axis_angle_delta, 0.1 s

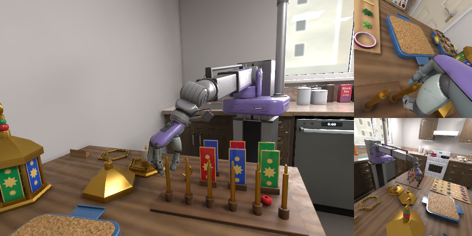R 861 61 960, 0 0 -100, 92 -38 0, 21, tips 15 30 122, 21 66 123, 4 66 123, -12 66 120, -27 68 108. Base. Camera 1231 412 1200, -76 -62 -19, -62 78 -6

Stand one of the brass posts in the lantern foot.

position: 0.0 0.0 -0.7; gripper: 2.1; thumb: 0.0 0.0 0.0; index: 0.0 0.0 0.0; middle: 0.0 0.0 0.0; ring: 0.0 0.0 0.0; little: 0.0 0.0 0.0
base: 0.0 0.0 0.0
